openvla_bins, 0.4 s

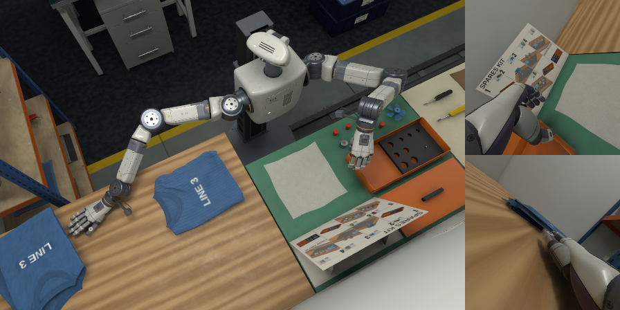R -607 311 1474, -36 65 67, -69 29 -66, 29, tips 56 104 74, 27 144 97, 5 151 105, -18 145 98, -40 122 85. L 467 8 1315, 4 43 90, 13 -90 42, 60, tips 15 -9 124, 21 -84 126, 4 -84 125, -12 -84 122, -27 -87 110. Base. Camera 2201, -4 -42 -91

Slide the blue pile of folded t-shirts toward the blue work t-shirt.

120 135 126 127 128 128 76 128 128 128 128 128 128 128 128 128 128 128 128 128 128 128 128 128 128 128 128 128 159 128 128 128 128 128 128 128 128 128 128 128 128 128 128 128 128 128 128
